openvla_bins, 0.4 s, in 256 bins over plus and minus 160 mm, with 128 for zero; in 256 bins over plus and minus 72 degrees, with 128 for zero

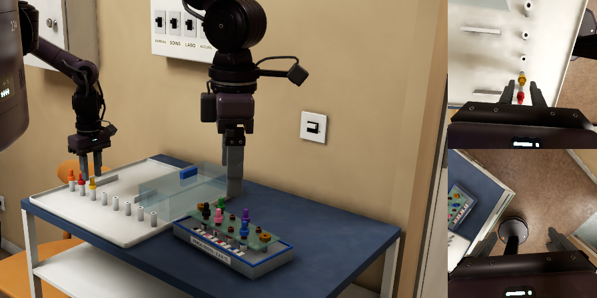R 11 33 747, -2 95 31, 5 31 -95, 110. L -375 71 1466, -2 95 31, -63 23 -74, 32. Base. Camera 620, 2 -95 -31

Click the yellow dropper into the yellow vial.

128 128 128 128 128 128 255 128 149 135 128 128 128 75 128 128 128
